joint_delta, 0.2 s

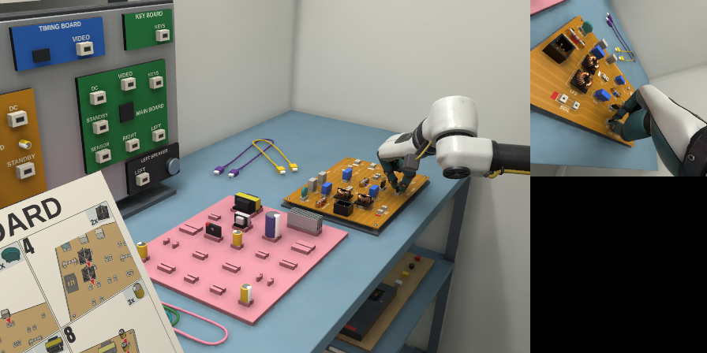R joints -13 29 109 -17 -74 40, 348 -471 39, -13 -38 -92, 85 -52 9, 0, tips 15 36 125, 17 51 125, 6 45 63, -10 43 56, -22 41 51. Torso joints 386. Base. Camera 420 589 489, 17 -90 -40, -98 -20 3

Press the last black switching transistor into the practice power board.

R501500500500499500500t500497500i500503501m500500500r500500500l501499501 B500500500
